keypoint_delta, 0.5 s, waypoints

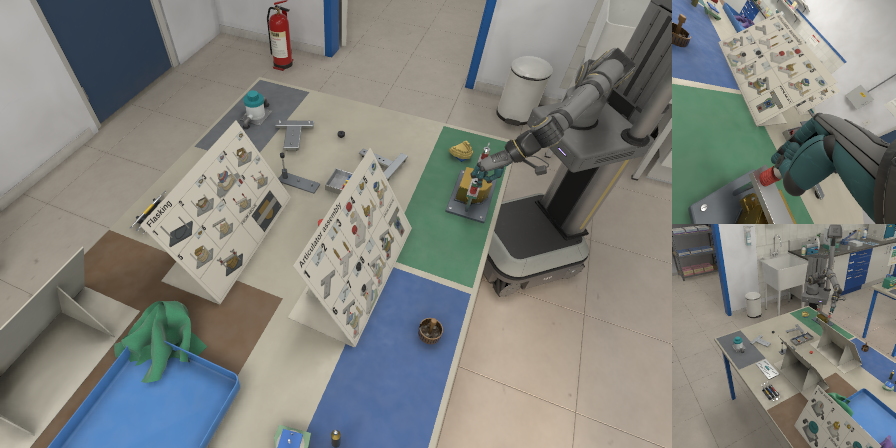R 402 884 877, -17 98 -1, -98 -17 -7, 0, tips 18 37 68, 15 37 103, 5 37 63. Base. Camera 1032, -1 77 64, 100 1 0

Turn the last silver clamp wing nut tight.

R485500537500501498500501498t501500500i499503501m500499501 B500500500
